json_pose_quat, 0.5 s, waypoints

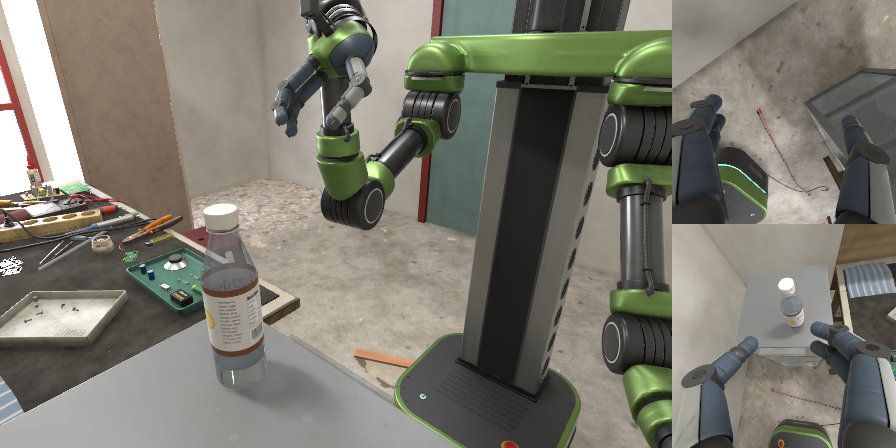R 662 -61 1166, 73 18 -66, 11 -98 -14, 58, tips 0 -38 146, 12 37 146, -12 37 146. L 668 438 528, 11 2 -99, 81 -58 8, 126, tips 0 75 145, 12 -74 147, -12 -74 147. Camera 1022 308 1247, -68 -62 -40, -67 74 -1
{"right": {"position": [0.662, -0.061, 1.166], "rotation": [0.088, -0.911, -0.021, -0.403], "gripper": 0.058, "thumb": [0.000, -0.038, 0.146], "index": [0.012, 0.037, 0.146], "middle": [-0.012, 0.037, 0.146]}, "left": {"position": [0.668, 0.438, 0.528], "rotation": [0.017, 0.887, 0.458, 0.056], "gripper": 0.126, "thumb": [0.000, 0.075, 0.145], "index": [0.012, -0.074, 0.147], "middle": [-0.012, -0.074, 0.147]}}

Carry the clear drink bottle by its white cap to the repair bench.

{"right": {"position": [0.724, -0.028, 1.154], "rotation": [-0.082, -0.887, -0.048, -0.452], "thumb": [0.000, -0.037, 0.146], "index": [0.012, 0.036, 0.147], "middle": [-0.012, 0.036, 0.147]}}
